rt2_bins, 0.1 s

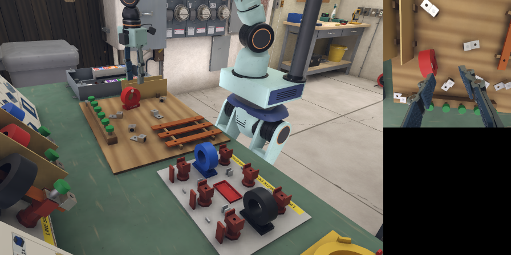R 445 -204 162, 0 0 -100, -32 95 1, 52. Base. Camera 816 727 491, -50 -72 -48, -83 55 5

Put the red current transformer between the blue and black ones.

0 129 116 126 128 128 123 159 128 128 128
